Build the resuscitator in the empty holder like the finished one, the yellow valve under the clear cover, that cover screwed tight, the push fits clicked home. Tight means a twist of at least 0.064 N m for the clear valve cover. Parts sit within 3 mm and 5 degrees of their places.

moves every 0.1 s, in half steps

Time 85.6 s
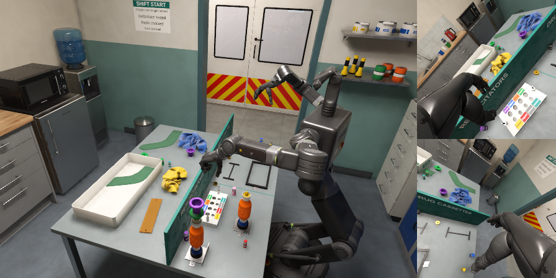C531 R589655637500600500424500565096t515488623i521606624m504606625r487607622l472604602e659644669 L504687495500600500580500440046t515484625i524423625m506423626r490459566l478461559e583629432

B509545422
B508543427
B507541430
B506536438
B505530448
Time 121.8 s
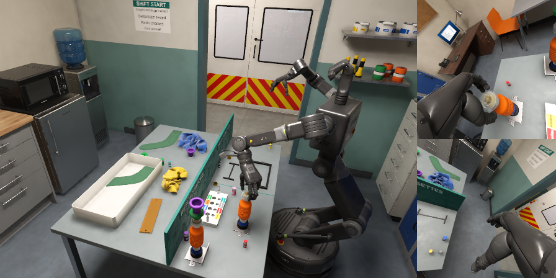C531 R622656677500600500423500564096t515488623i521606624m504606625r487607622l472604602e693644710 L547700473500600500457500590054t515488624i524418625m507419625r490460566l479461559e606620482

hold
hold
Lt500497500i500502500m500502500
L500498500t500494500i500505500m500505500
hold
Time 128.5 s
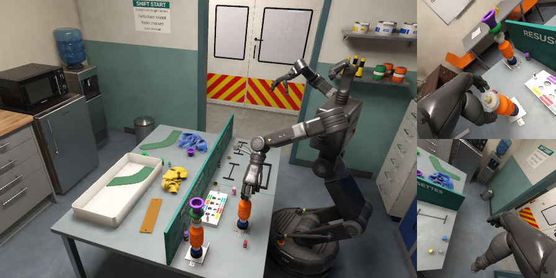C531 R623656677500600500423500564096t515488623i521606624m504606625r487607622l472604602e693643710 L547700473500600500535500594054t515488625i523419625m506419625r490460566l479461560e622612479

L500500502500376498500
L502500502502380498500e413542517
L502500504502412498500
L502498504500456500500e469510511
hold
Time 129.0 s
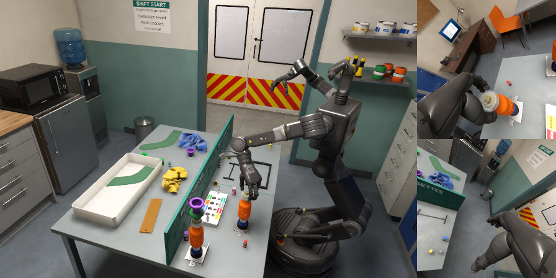C531 R622656677500600500423500564096t515488623i521606624m504606625r487607622l472604602e693644710 L547700473500600500455500589054t515488625i523419625m506419625r490460566l479461560e606619482

hold
hold
Lt500496500i500504500m501504500
L500500502t500495500i500505500m501505500
L500500502t500495500i500505500
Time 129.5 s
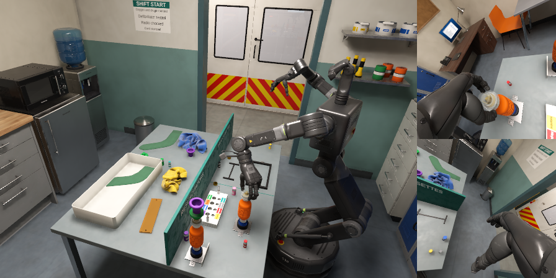C531 R623656677500600500423500564096t515488623i521606624m504606625r487607622l472604602e693643710 L547700473500600500456500590047t515485625i523423625m507422625r490460566l479461560e605619483

Lt500496500i500505500m500505500
Lt500501500i500505500m500505500
Li500499500m500505500
Lt501486498i500505499m499505499l500500499
Lt503465491i499513497m499512496r500500497l500500497
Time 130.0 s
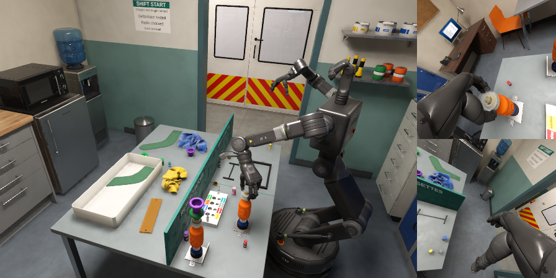C531 R623656677500600500423500564096t515488623i521606624m504606625r487607622l472604602e693643710 L547700473500600500456500590043t515484625i524425625m506426626r490460566l479461559e605619483

Lt505450481i498523494m499520492
Lt505452480i497525493m499523491r500500497
Lt505451479i497528492m499525490r500500497l501500498
Lt505452479r500500497l501499498
Ll501499498
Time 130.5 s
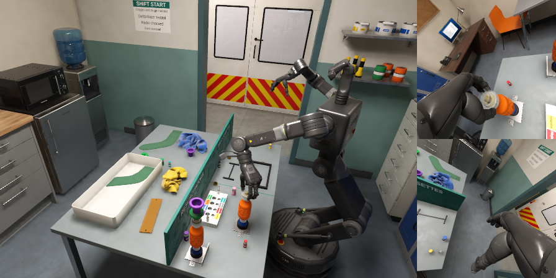C531 R623656677500600500423500564096t515488623i521606624m504606625r487607622l472604602e693643710 L547700473500600500456500590039t516481624i524426625m504427625r490460561l479460555e605619483

Lr500500497l500500498
L500502502
L502512502500508500500r500499497l500500498
L502520502500526500500
L502526502500566498500
L500532502500600498500t505451478i497526492r499499499l500499499
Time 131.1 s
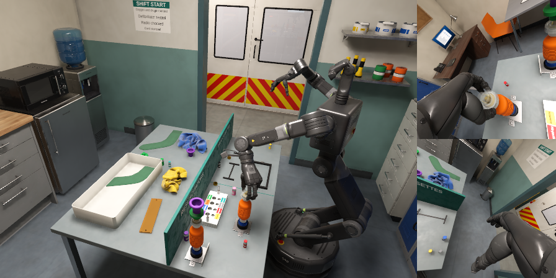C531 R623656678500600500423500564096t515488623i521606624m504606625r487607622l472604602e693643710 L547701473499600499473500596039t516481624i524426625m504427625r491460558l479460553e608617482

L500532502502620498500
L500530502502626496500
L500530502502628496500r500499499l500499499
L500530502502620496500
L502530504500598498500
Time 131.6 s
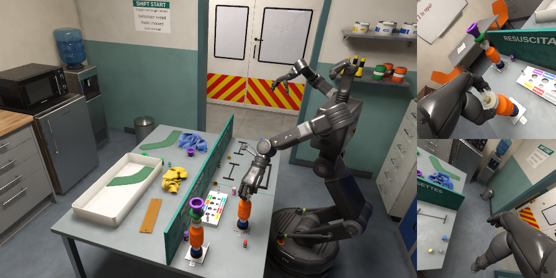C531 R624656678500600500423500564096t515488623i521606624m504606625r487607622l472604602e693643710 L547701472499600500561501579039t515481624i525427625m504427625r490459557l478459552e627609480

L502530504500576498500r500498499
L502532504502566496500
L502530504502562496500
L502530502500552496500e494504499
L502528498500542498500e530548459
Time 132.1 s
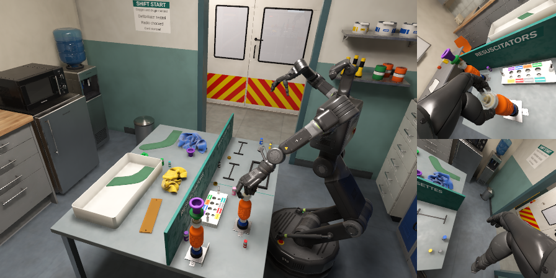C531 R623656678500600500423500564096t515488623i521606624m504606625r487607622l472604602e693643710 L547701473499600499597501526039t514481624i525427625m504427625r490457556l478458551e630604483

L500528498502536498500e552582435
L502528498502536496500
L502528502500536496500
L500530502500536496500
L500530502500540496500
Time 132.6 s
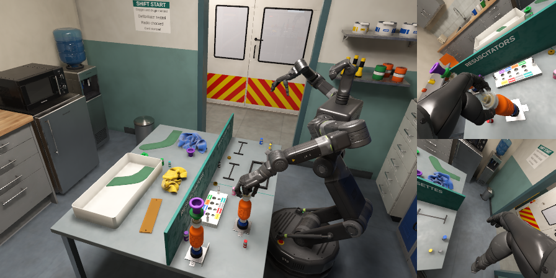C531 R624656677500600500423500564096t515488623i521606624m504606625r487607622l472604602e693643710 L547702473498600500600502497039t514481624i525427625m504427625r490457556l478458551e642623470

L502528502500560496500
L502528502500578496500
L500530502500594496500
L502530502500610496500
L502528502500620496500
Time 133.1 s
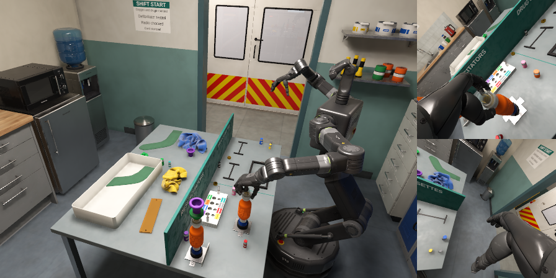C531 R624656677500600500423500564096t515488623i521606624m504606625r487607622l472604602e693643710 L547702473499600500577501436039t515481624i525426625m504427625r490457556l478458551e639648464

L500528500498626496500
L496502498500486500500
L496502498
hold
hold
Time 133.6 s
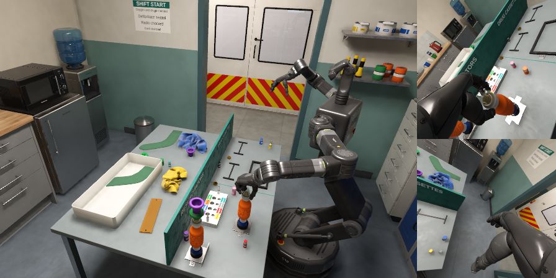C531 R623655677500600500423500564096t515488623i521606624m504606625r487607622l472604602e693643710 L547701473499600500567501426039t514481624i525427625m504427625r490457556l478458551e636650464

hold
L498504502500500498500t505459486i496521495m501520493
L500504502500500496500t502483497i499508499m501508498
Lt500501500i500499500m499500500
L500504502498492498500m499499500
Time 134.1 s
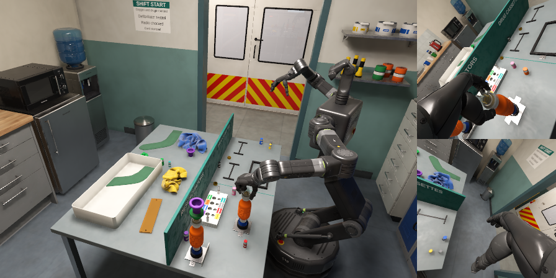C531 R623656677500600500423500564096t515488623i521606624m504606625r487607622l472604602e693643710 L546701473500600501567500426042t514483624i525426625m505426625r490457556l478458551e636650464

L500502500498456498500t500501500i500498500m499498500
L500500502498418498500t500501500i500498500m500498500e553438505
L502496502500404500500t501504500i500495500m500495500r500501501l500500501
L503496506500412502500t501508500i499491500m501492500r500502504l501502503
L500496504500422502500t501505500i499493500m502494500l500501503
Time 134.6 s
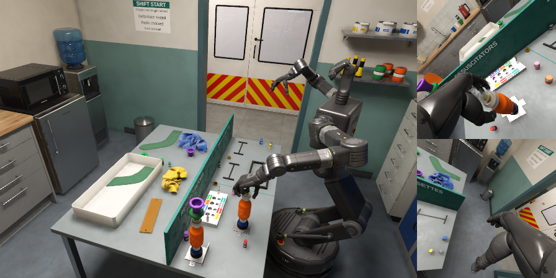C531 R623655677500600500423500564096t515488623i521606624m504606625r487607622l472604602e694643710 L547702472501600500597499475052t514487624i525420625m504420625r490458557l478459552e644635466

L498498504500430502500t501501500i499497500m502498500r500502506l501502505
L496498504500438500500i499502500m501501500r500500504e451376557
L498498504500446500500r500500503l500500503
L500498504500448500500t500499500r500500502l500500502e442414560
L503500506500446500500r500500502l500500502e469466527
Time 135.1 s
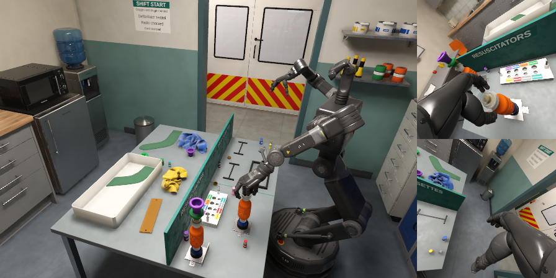C531 R623656677500600500423500564096t515488623i521606624m504606625r487607622l472604602e693643710 L547702473501600500597499526055t515488624i524418625m506419625r490459563l478460557e634608479

L500500502500432500500l501501502e489512493
L498498500500416502500r500500502
L498496498500402502500
L498496500498390500500
L498498504498382500500
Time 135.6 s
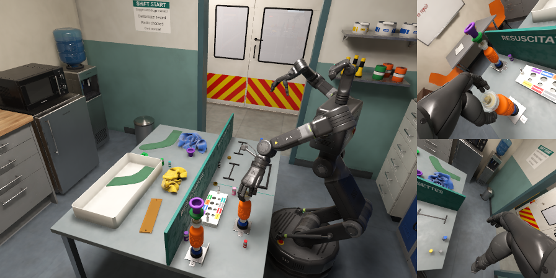C531 R623655677500600500423500564096t515488623i521606624m504606625r487607622l472604602e693643710 L547702472501600500555499583055t515488624i524418625m506419625r490459565l479461559e625610479

L498498504498380500500
L500500504500380500500
L502500502500378500500
L504500504500404498500e435536515
L502498504500448498500
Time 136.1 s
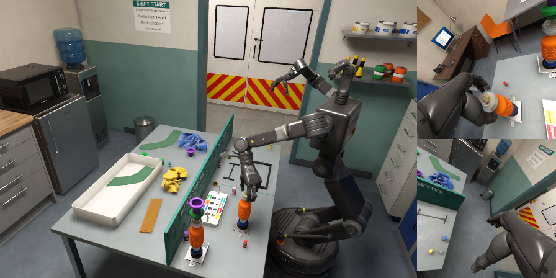C531 R623656677500600500423500564096t515488623i521606624m504606625r487607622l472604602e693643710 L546702472500600500461500592055t515488624i524418625m506419625r490459565l479461559e606619482

hold
L502496502
hold
Lt500497500i500503500m500503500
L502496500t500495500i500505500m500505500
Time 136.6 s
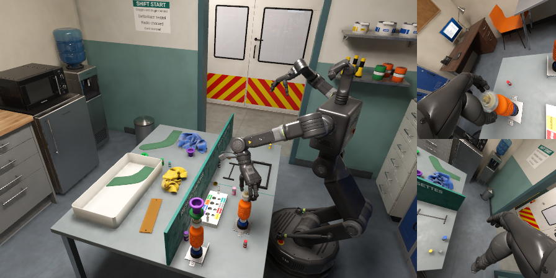C531 R623656677500600500423500564096t515488623i521606624m504606625r487607622l472604602e693644710 L547702473501600500455501589054t515488624i524419625m506419625r490459565l479461559e604619483

L504494500t500495500i500505500
L504494502t500495500i500505500m500505500
Lt500496500i500505500m500505500
Lt500501500i500502500m500502500
L500500502500502500500t501481497i499509499m500508498r500500499l500500499
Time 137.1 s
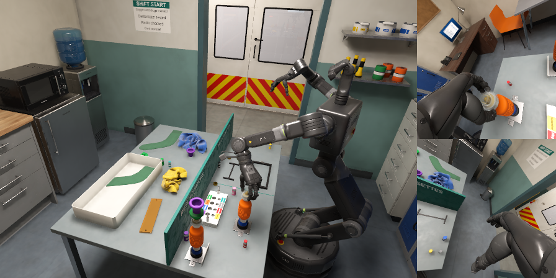C531 R623656677500600500423500564096t515488623i521606624m504606625r487607622l472604602e693644710 L547701472501600500455500589045t515485625i524425626m506425626r490459565l479461559e605619483

L500510502500508500500t503461488i498518496m500516494r500500497l500500498
L502520502500520500500t506448477i497525492m499524490l501500497
L502526502500556500500t505450478r500500497
L502532502502594500500t505449477i497527491m499525490r500500497l501499497
L502532502502616498500
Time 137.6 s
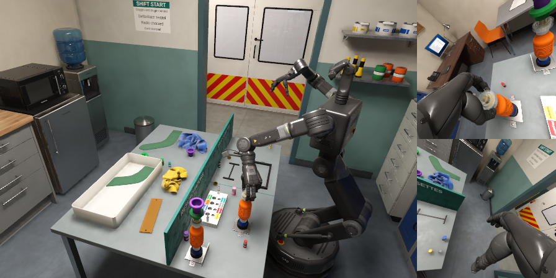C531 R623656678500600500423500564096t515488623i521606624m504606625r487607622l472604602e693643710 L547702472499600499487501599040t517481624i522426625m505427624r491459562l480461556e610615482

L502530502502618498500t504449477r499500497l500500498
L500530502502594496500r499500497l500500498
L500530502502564496500
L500530502500548496500
L500530502500544496500t501449477m501523492r500499498l500499498
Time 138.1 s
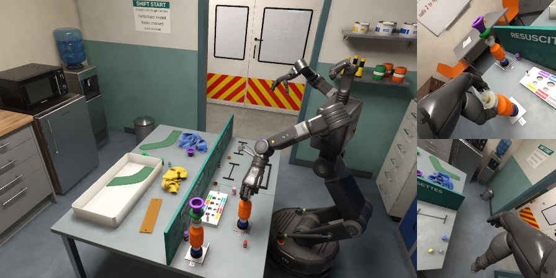C531 R624656677500600500423500564096t515488623i521606624m504606625r487607622l472604602e693643710 L547702472499600500554501584039t521481624i522426625m504428623r490460558l479460553e624609481

L500530504502542496500
L500530504502540498500
L502530504502528498500
Lr500498499l500499499
hold
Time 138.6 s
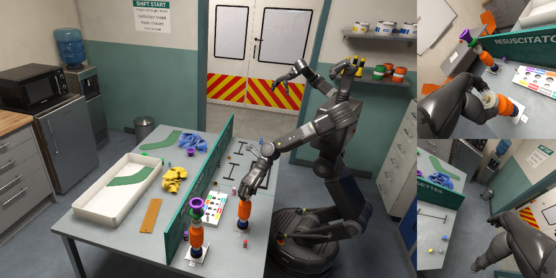C531 R624656677500600500423500564096t515488623i521606624m504606625r487607622l472604602e693643710 L547702472498600500573501568039t522481624i522425625m505428624r490458556l478459551e628608480

hold
L500514502t499472492i500515497m501512496r500501500
L500500502t501500500i500501500m500501500l500501501
L500498502500502496500t500501500i500499500m500499500
L500494504t500501500i499498500m499499500
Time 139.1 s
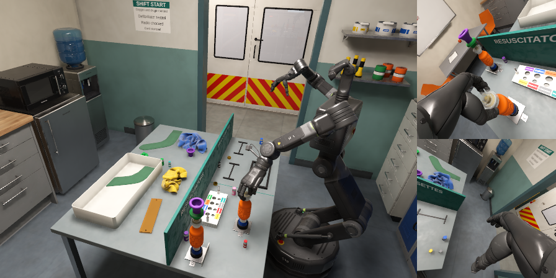C531 R623656677500600500423500564096t515488623i521606624m504606625r487607622l472604602e693644710 L547702472500600500574500567043t523484624i523424625m505427624r490458556l478459551e629607481

L500478504t500501500i499498500m500498500
L500458504t500501500i499498500m500498500
L502444504t497507499i500493500m501492500r500502502l501501502
L502442504t495505500i501494500m501493501r500501506l501501505
L500446502t494503500i502497500m501496501e525488506
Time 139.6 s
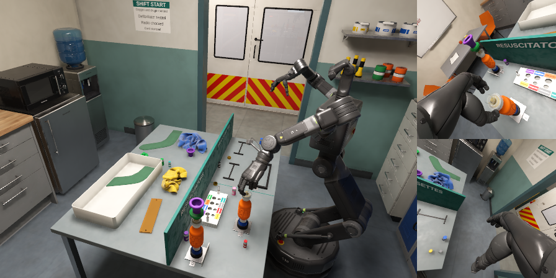C531 R623655677500600500423500564096t515488623i521606624m504606625r487607622l472604602e693643710 L547693473500600500574500567055t520489624i522418625m505419624r490460558l478460553e632603484

L498450500i502501500r500500504e527504491
L498456502t497498500r500500502l500500502e528518481
L500460502m501500500r500500502l500500502e526520479
L500472502r500500502e517516486
Lr500500502l501500502
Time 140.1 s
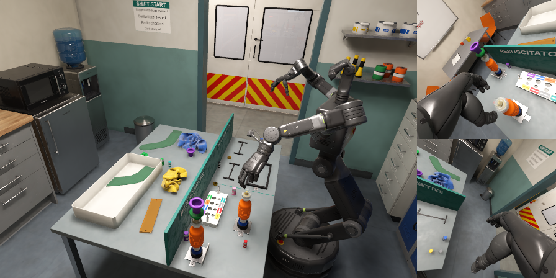C531 R623655677500600500423500564096t515488623i521606624m504606625r487607622l472604602e693643710 L547683472500600500574500567054t515488624i524419625m506419625r490460564l478461558e639605481

Lr500500502
Lr500500502
hold
L500498504
hold
B500496503
B500489509
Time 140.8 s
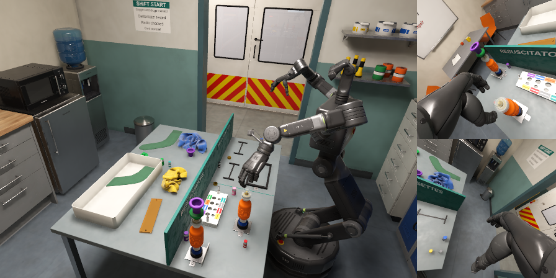C531 R623655677500600500423500564096t515488623i521606624m504606625r487607622l472604602e693643710 L547683472500600500574500567054t515488624i524419625m507419625r490460566l479461559e639606481

B501480517
B501472524
B501465530
B501458535
B502451541
